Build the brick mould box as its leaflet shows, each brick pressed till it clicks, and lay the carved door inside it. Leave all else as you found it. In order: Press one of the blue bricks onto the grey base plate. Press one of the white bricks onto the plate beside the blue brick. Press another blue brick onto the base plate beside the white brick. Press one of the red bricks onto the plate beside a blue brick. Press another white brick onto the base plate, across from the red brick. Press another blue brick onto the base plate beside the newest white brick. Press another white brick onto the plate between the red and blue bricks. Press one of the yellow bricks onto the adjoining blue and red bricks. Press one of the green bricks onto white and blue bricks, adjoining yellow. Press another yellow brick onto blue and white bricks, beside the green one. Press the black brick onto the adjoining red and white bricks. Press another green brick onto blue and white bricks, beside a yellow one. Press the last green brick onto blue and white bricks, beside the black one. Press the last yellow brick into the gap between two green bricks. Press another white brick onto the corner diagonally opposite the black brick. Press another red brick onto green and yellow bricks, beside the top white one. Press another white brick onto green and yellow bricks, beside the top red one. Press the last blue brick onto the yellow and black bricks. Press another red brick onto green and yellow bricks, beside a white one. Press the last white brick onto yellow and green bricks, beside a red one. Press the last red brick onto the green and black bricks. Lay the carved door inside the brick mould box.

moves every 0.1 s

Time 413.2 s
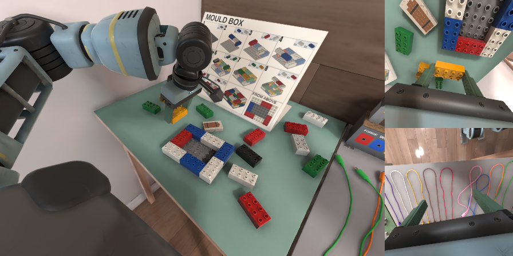C544 R616561220500600500419500558110e620534149 L491580344477595520435500424063e424529333 E535544

L527507475500497500500
L518510483500497500500
L511512490
L505509495
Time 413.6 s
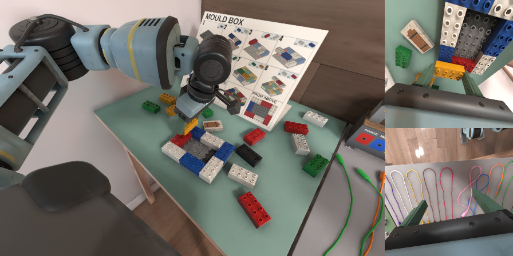C544 R616560219500600500419500558110e620534149 L497584337476595519438500421063e434529334 E535544

hold
hold
hold
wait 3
L499501501500499500500
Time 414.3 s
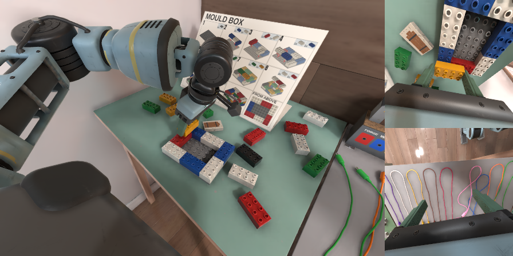C544 R616560219500600500419500558110e620534149 L498584337476595519438500422063e434530334 E535544

L498503501
L499505500
L500506500
L499511500
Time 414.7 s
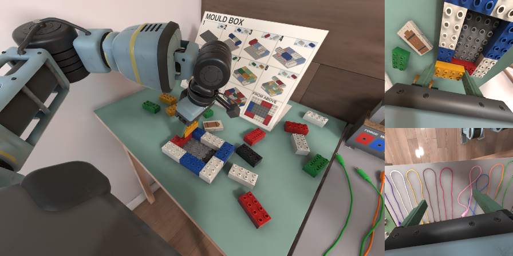C544 R616560219500600500419500558110e620534150 L497586337476595519439500421063e434531334 E535544

L499516501499500499500
L498516501
L498515501
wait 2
L499508501
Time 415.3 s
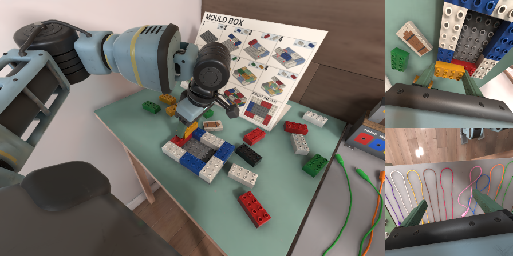C544 R616560220500600500419500558110e620534150 L497587338476595519439500421063e434532335 E535544

L500502500500500500500
L500501500
hold
hold
L500501500500500500510
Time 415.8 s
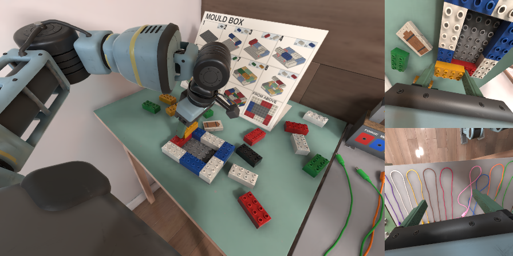C544 R616560219500600500419500558110e620534149 L497587337476595518439500421063e434532334 E535544

hold
hold
hold
L500495500
